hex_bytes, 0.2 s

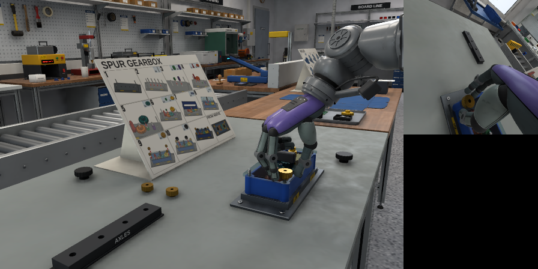R 143 213 552, 1 100 1, -99 1 -12, 30, tips 15 25 122, 24 70 123, 6 70 123, -9 31 78, -18 33 70. Base. Camera 1137, -1 25 97, 100 2 0

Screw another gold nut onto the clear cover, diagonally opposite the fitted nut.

8008017F68127FA2FBADF800800800800800800800800800800800800800800800800800800
